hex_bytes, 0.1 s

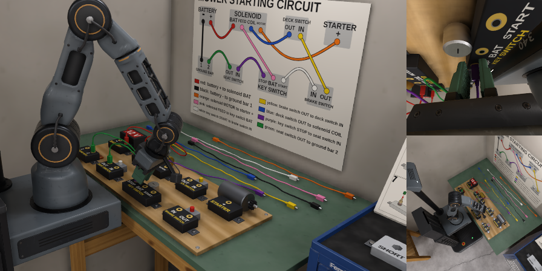R -156 539 1094, -42 88 23, -48 0 -88, 18. Base. Camera 1448, 2 35 94, 100 -4 0

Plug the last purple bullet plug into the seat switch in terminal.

7FE8047C4800800800B6B800800800
